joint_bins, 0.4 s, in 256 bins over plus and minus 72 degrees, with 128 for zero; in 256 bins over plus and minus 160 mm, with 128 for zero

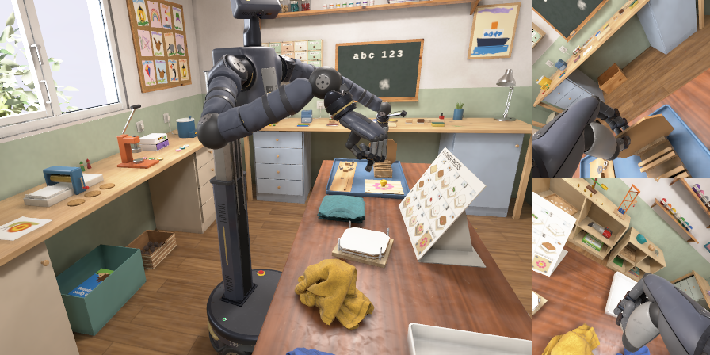R joints 37 59 -17 94 57 -78 12, 578 -446 374, 0 -1 -100, 100 0 0, 0, tips 21 44 80, 17 48 125, 6 43 74, -10 40 66, -22 39 60. L joints 67 61 -103 46 64 -61 105, 469 716 155, 0 0 -100, 19 -98 0, 1, tips 15 -37 124, 23 -53 125, 6 -53 125, -10 -40 66, -21 -40 59. Torso joints 876. Base. Camera 700 -1227 629, -43 84 -34, 90 44 -5

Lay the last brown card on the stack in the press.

128 128 128 128 128 128 128 0 128 128 128 128 128 128 128 128 128 128 128 128 128 128 128 130 130 128 131 127 126 128 0 129 121 125 127 131 127 128 131 127 128 128 125 129 127 125 128 128 128 128
